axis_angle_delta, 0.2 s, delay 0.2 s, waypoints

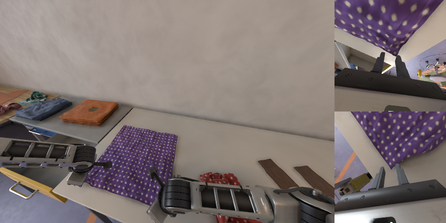R 267 105 849, 12 33 -94, 94 -34 0, 30. L 261 459 845, -1 48 -88, -96 -25 -13, 30. Base. Head 17 34. Camera 124 26 1367, 79 24 -57, 30 -95 0

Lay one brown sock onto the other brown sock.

right position: 0.0 -1.3 3.8; rotation: -0.20 -0.96 0.17 0.7; gripper: 3.6
left position: -0.1 -1.1 3.7; rotation: -0.24 -0.87 -0.43 0.5; gripper: 3.3
base: 0.0 0.0 0.0
